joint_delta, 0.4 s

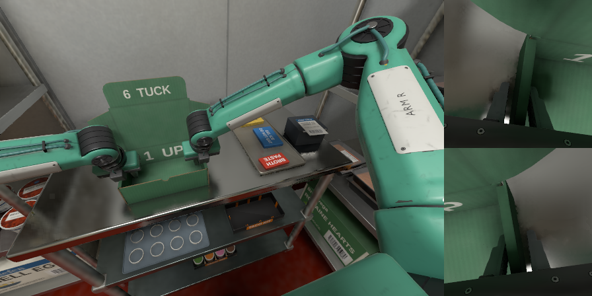R joints 117 25 -125 111 81 -58 88, 596 -97 18, 39 -1 -92, -2 -100 0, 26. L joints 101 39 -106 113 71 -72 77, 599 143 19, 40 -1 -92, -2 -100 0, 26. Torso joints 566. Base. Head -18 40. Camera 132 -26 467, 73 -24 -64, -31 -95 0

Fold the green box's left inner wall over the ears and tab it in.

R556531531516589467419540 L558509529503597457445510 T503 B500500500
